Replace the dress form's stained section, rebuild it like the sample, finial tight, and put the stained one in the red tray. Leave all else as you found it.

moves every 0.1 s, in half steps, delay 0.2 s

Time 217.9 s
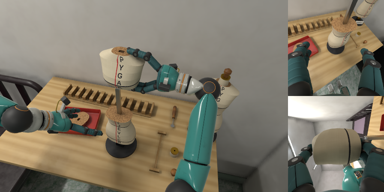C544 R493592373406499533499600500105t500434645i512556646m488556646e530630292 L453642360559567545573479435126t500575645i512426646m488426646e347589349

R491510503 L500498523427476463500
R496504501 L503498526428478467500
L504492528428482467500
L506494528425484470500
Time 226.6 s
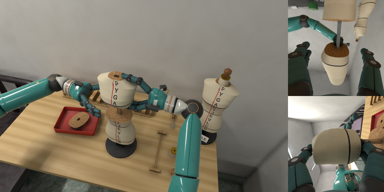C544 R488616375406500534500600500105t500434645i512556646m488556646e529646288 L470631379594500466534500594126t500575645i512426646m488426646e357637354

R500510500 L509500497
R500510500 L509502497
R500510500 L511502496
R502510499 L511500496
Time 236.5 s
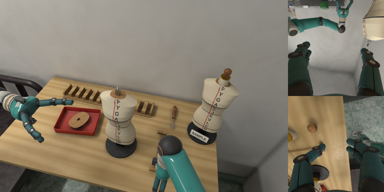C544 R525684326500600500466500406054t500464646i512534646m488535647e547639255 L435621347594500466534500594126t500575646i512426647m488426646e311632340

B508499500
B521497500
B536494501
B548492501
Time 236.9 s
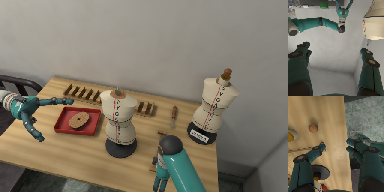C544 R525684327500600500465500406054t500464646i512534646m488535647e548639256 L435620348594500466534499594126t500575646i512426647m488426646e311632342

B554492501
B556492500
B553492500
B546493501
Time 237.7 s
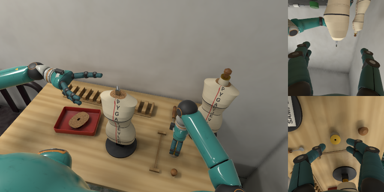C544 R544685365499600499466499406054t500464646i512534646m488535647e566639293 L454621386594500466534500594126t500575646i512426647m488426646e329632377

hold
hold
hold
hold
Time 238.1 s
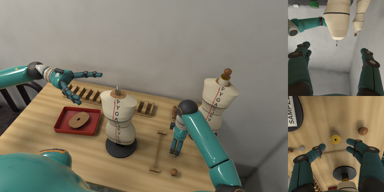C544 R544684364500600500466500406054t500464646i512534646m488535647e567639294 L453620385594500466534499594126t500575646i512426647m488426646e330632379

L499500498
hold
hold
hold
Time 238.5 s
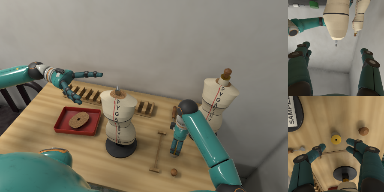C544 R544684364499600500466500406054t500464646i512534646m488535647e567639294 L454621385594500466534500594126t500575646i512426647m488426646e330632379

hold
hold
R500506500t500503500i500498500m500497500
R500514500t500505499i500497500
R497524499t500502500i500498500
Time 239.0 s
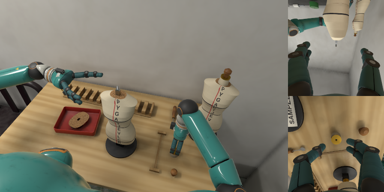C544 R544684365499600500466500406054t500464646i512534646m488535647e567639294 L454621386594500466534500594126t500575646i512426647m488426646e330632379

R497532499t500506499i500495499m500495499
R500536500t500499500i500499500m500499500
R500536500t500499500
R498532501
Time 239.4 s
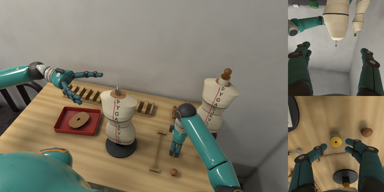C544 R544690364500600500466500406045t500469645i512531646m488531646e567641294 L454621386594500466534500594126t500575646i512426647m488426646e330632379

R500526500i500501500m500501500
R500518500
R500510500
R500504500
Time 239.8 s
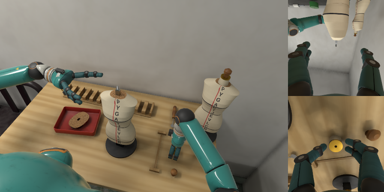C544 R544697364499600500466500406047t500467645i512531646m488532647e566644293 L454621386594500466534500594126t500575646i512426647m488426646e330632379

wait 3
R500500500
hold
hold
Rt500505500i500495500m500495500
hold
Rm500495500
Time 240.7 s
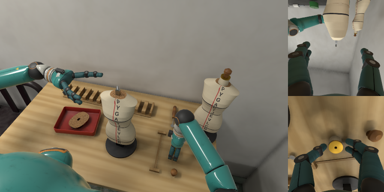C544 R544698364499600500466500406047t500467645i512532646m488532647e566645293 L454621386594500466534500594126t500575646i512426647m488426646e330632379

Rt500504500i500496500m500495500
Rt500504500i500496500m500495500
Rt500504500i500496500m500495500
Rt500504500i500496500m500495500
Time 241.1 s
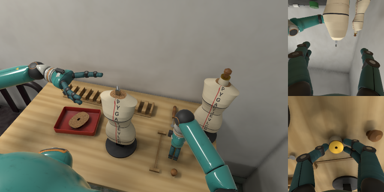C544 R544698364499600500466500406036t500473645i512526646m488526647e566645293 L454621386594500466534500594126t500575646i512426647m488426646e330632379

Rt500504500i500496500m500495500
Rt500499500i500496500m500499500
Rt500501500i500499500m500498499
Rt500505498i500498499m500496498
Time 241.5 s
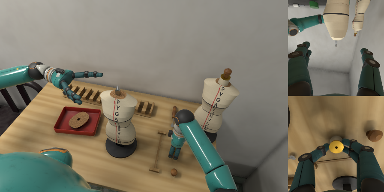C544 R544698364500600500466500406029t500476646i512522646m488522647e566645293 L454621386594500466534500594126t500575646i512426647m488426646e330632379

Rt500509497i500496499m500494498
Rt500510497i500495498m500493498
hold
Rt500508498
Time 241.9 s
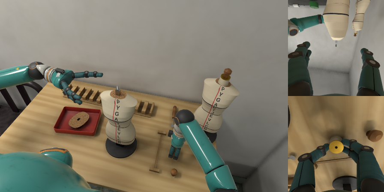C544 R544698364500600500466500406028t500477645i512522646m488521646e566645293 L454621386594500466534500594126t500575646i512426647m488426646e330632379

Ri500494498
hold
R500496500
R500488500
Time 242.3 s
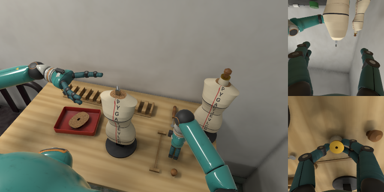C544 R544698364500600500466500406027t500477645i512522646m488521646e566645293 L454621386594500466534500594126t500575646i512426647m488426646e330632379

R499476498
R497462497
R489446493
R481432488e509456501
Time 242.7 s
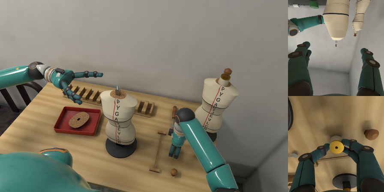C544 R543694364500600500466500406027t500477645i512522646m488521646e566643293 L454621386594500466534500594126t500575646i512426647m488426646e330632379

R474422482e511440500
R466416478e509432501
R462414478e504438505
R464412483e501434508
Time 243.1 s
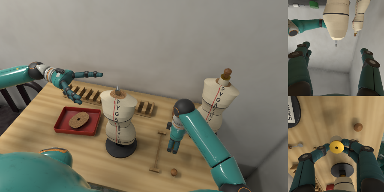C544 R539678361500600500466500406027t500477645i512522646m488521646e568634293 L454621386594500466534500594126t500575646i512426647m488426646e330632379

R464412490e498428511
R466410494e494430517
R466406500e489430521
R467408504e485428523
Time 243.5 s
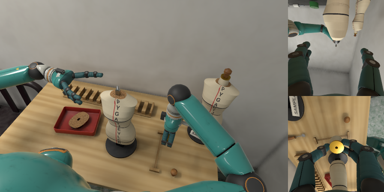C544 R531658358500600500466500406027t500477645i512522646m488521646e568619295 L454621386594500466534500594126t500575646i512426647m488426646e330632379

R467406510e481430524
R467408514e476432528
R466408517e471430530
R463412520e467432531
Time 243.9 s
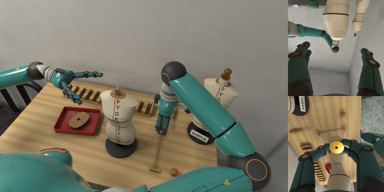C544 R523638360500600500466500406027t500477645i512522646m488521646e565604300 L454621386594500466534500594126t500575646i512426647m488426646e330632379

R460412523e460426530
R456414525501500502500e455428529
R450418527e450424525
R444424527e445430529
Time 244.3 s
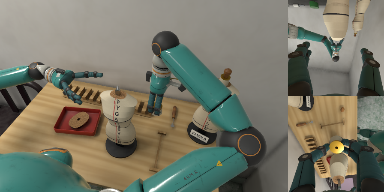C544 R515618364500600500465500406027t500477645i512522646m488521646e558588306 L454621386594500466534500594126t500575646i512426647m488426646e330632379

R438430527e438436529 Le500500500
R432438525500498500500e437446532
R430450524e436454530
R427460521e437458526
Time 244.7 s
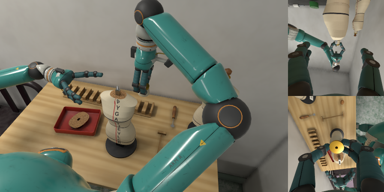C544 R502602370499600500465500406027t500477645i512522646m488521646e545573313 L454621386594500466534500594126t500575646i512426647m488426646e330632379

R434480518e450474525
R445492514
R461510510
R477522508
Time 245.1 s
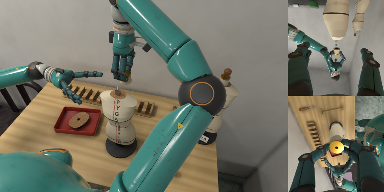C544 R487595375500600500466500406027t500477645i512522646m488521646e532564319 L454620386594500466534499594126t500575646i512426647m488426646e330632379

R489520504
R496514501
R500508500
hold
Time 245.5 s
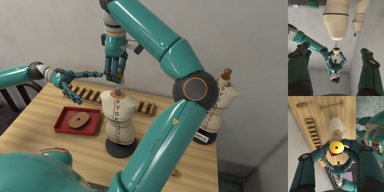C544 R483599376500600500466500406027t500477645i512522646m488521646e529565322 L454621386594500466534500594126t500575646i512426647m488426646e330632379

hold
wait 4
R499502498
R497504497501502502500
R497504497
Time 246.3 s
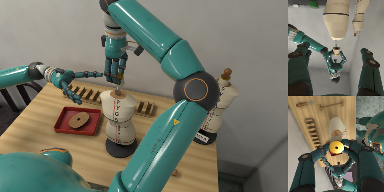C544 R483599376500600500466500406027t500477645i512522646m488521646e530565322 L454621386594500466534500594126t500575646i512426647m488426646e330632379

R497506499
R497510499
R500510500
R500510500
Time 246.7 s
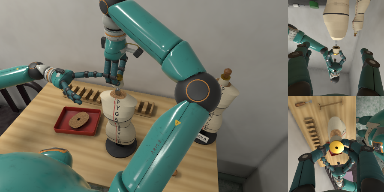C544 R482601376499600500465500406027t500477645i512522646m488521646e531565322 L454621386594500466534500594126t500575646i512426647m488426646e330632379

R500510500
R500510500
R500510500
R500510500
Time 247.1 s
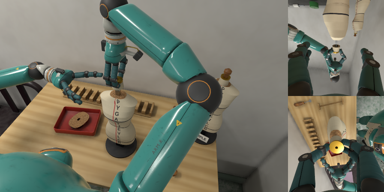C544 R482603376499600500465500406027t500477645i512522646m488521646e531566322 L454621386594500466534500594126t500575646i512426647m488426646e330632379

R500510500
R500510500
R500510500e502498495
R500510500
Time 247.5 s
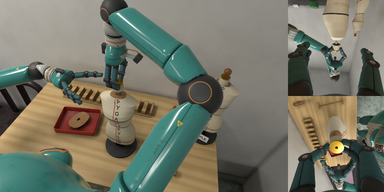C544 R482605376499600500465500406027t500477645i512522646m488521646e532567322 L454621386594500466534500594126t500575646i512426647m488426646e330632379

R499510498
R500510500
R500510500
R500510500
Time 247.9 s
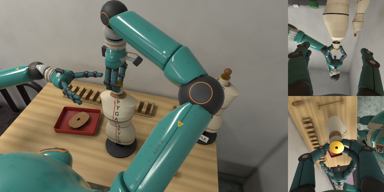C544 R482608376499600500465500406027t500477645i512522646m488521646e533567322 L454621386594500466534500594126t500575646i512426647m488426646e330632379

R500510500
R500510500
R500510500
R500510500
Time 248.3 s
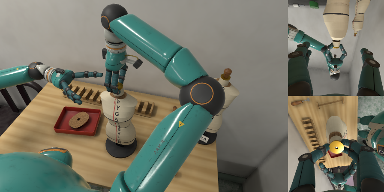C544 R482610376499600500465500406027t500477645i512522646m488521646e534568322 L454621386594500466534500594126t500575646i512426647m488426646e330632379

R500510500
R500508500
R500508500
R500506500
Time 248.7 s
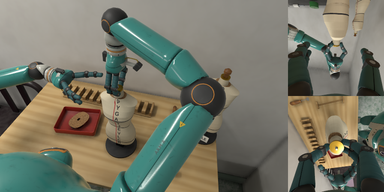C544 R482612376499600500465500406027t500477645i512522646m488521646e534569322 L454621386594500466534500594126t500575646i512426647m488426646e330632379

hold
R500500500
hold
hold
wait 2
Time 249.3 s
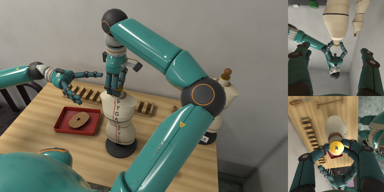C544 R482613376499600500465500406027t500477645i512521646m488521646e535569322 L454621386594500466534500594126t500575646i512426647m488426646e330632379

Rm500495499
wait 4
Rt500504499i500497499m500497499
Rt500501500i500499500m500499500
Rt500498500i500501500m500502500
Rt500497500i500503500m500503500
Rt500496500i500504500m500504500
Rt500492500i500508500m500509500
hold
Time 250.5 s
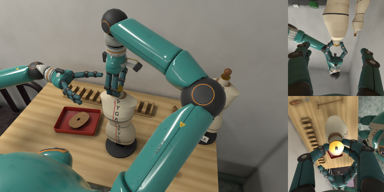C544 R482613376499600500465500406032t500475645i512524646m488523647e534569322 L454621386594500466534500594126t500575646i512426647m488426646e330632379

hold
Ri500503500
hold
hold
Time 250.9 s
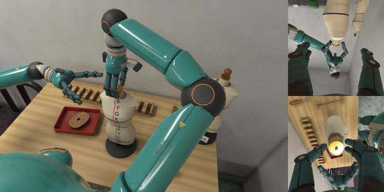C544 R482613376499600500465500406047t500467645i512531646m488531647e534569322 L454621386594500466534500594126t500575646i512426647m488426646e330632379

hold
R500496500
R500486500
R501472497501500502500
R503456497
R517454487503500503500
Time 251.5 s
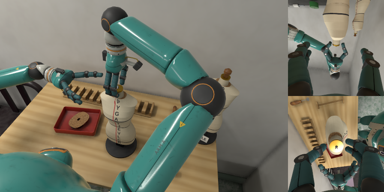C544 R482611375499600500465500406048t500467645i512532646m488532647e534569322 L454621386594500466534500594126t500575646i512426647m488426646e330632379

R534466470507500506500
R555488454508500510500e559508435
R575508442511500513500e579524413
R582526440512500515500e584542405
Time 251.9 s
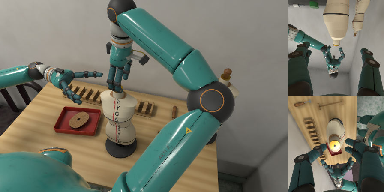C544 R487603371495600504465502406048t500467645i512532646m488532647e537568318 L453621386594500466534500594126t500575646i512426647m488426646e330632379

R582544444508500516500e576552401
R574558453506500515500
R566570460504498511500
R560578467503498509500
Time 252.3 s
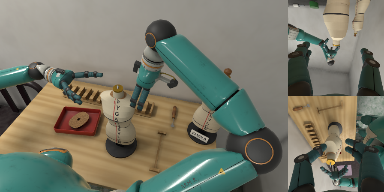C544 R505610359483598512465505407048t500467645i512532646m488532647e554576297 L454621386594500466534500594126t500575646i512426647m488426646e330632379

R556584473501500508500
R552588479500500506500
R546592481
R542596482498500501500
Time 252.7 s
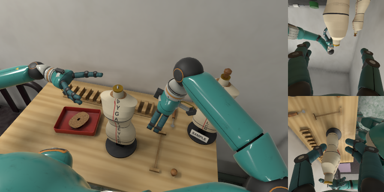C544 R518627352476596514465505407048t500467645i512532646m488532647e563587279 L454621386594500466534500594126t500575646i512426647m488426646e330632379

R539596484497500499500
R538596486496500495500
R536596487495500493500
R535596485492500490500
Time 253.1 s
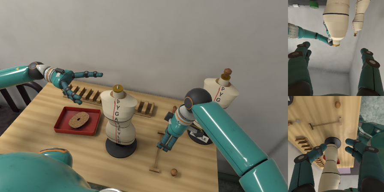C544 R527649348476596512465503406048t500467645i512532646m488532647e565594270 L454621386594500466534500594126t500575646i512426647m488426646e330632379

R534596483492500484500
R532594484490500480500e504506518
R530590483490500478500
R525576487492500477500
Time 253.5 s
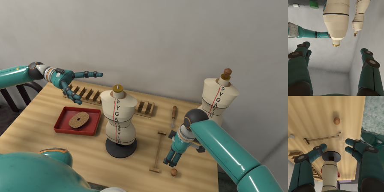C544 R535671344485599507466501406048t500467645i512532646m488532647e566597269 L454621386594500466534500594126t500575646i512426647m488426646e330632379

R517556489494500483500
R511528494497500491500
hold
R502502499499500498500
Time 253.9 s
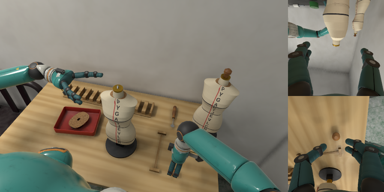C544 R540685341498600501466500406048t500467645i512532646m488532647e567599275 L454621386594500466534500594126t500575646i512426647m488426646e330632379

R500500500
hold
hold
hold
hold
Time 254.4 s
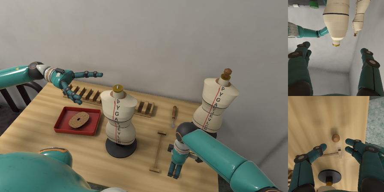C544 R540686340499600500466500406048t500467645i512532646m488532647e567600276 L454621386594500466534500594126t500575646i512426647m488426646e330632379

hold
R502508499t500505500i500496500m500495500
R502518499
R504530499500502500500m500496500
R504538500t500503499i500498500m500498499
R503538501t500501500m500499500
R502534499t500502500m500498500
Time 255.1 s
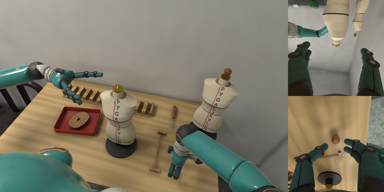C544 R541690340499600500466500406040t500471645i512528646m488527647e568601276 L454621386594500466534500594126t500575646i512426647m488426646e330632379

R502524499t500505499i500497499m500496499
R500516500t500499500i500499500m500501500
Ri500500501
Rt500497501
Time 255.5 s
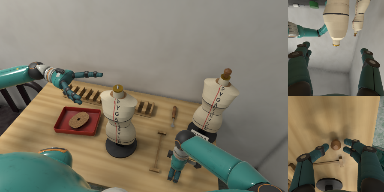C544 R541697340499600500465500406035t500474645i512527646m488525646e568603279 L454621386594500466534500594126t500575646i512426647m488426646e330632379

hold
hold
R500500500499500498500t500505500i500495500m500496500
hold
R500500500500500500500t500505500i500495500m500496500
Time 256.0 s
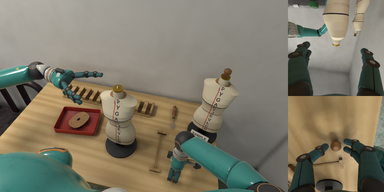C544 R541698340499600500465500406038t500472645i512527647m488527646e568603279 L454621386594500466534500594126t500575646i512426647m488426646e330632379

R500500500t500505500i500495500m500496500
Rt500505500i500495500m500496500
Rt500505500i500495500m500496500
Rt500505500i500495500m500496500
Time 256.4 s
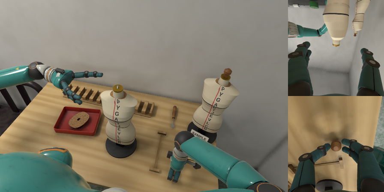C544 R541698340500600500465500406027t500478645i512522647m488523646e568603280 L454621386594500466534500594126t500575646i512426647m488426646e330632379

Rt500499500i500499500m500496500
Rt500503499i500497499m500499500
Rt500508497i500493498m500496499
Rt500513495i500491496m500493497
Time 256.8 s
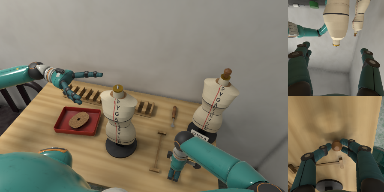C544 R541698340500600500465500406022t500481646i512519647m488520647e568603280 L454621386594500466534500594126t500575646i512426647m488426646e330632379

Ri500491497
Rt500512496i500490497m500492498
Rm500492498
Ri500490497
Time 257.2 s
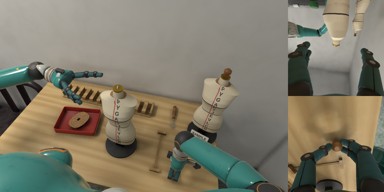C544 R541698340500600500465500406019t500482645i512518647m488519646e568603280 L454621386594500466534500594126t500575646i512426647m488426646e330632379

Rt500511496
hold
R500494500
R500484500
R498468501
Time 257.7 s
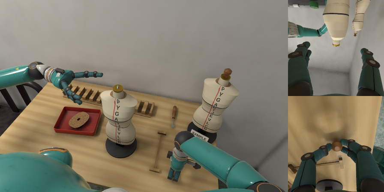C544 R541698340500600500465500406019t500482645i512518647m488519646e568603280 L454621386594500466534500594126t500575646i512426647m488426646e330632379

R496450501500498500500
R491434505503496501500
R483422511505492502500
R474416516508488504500
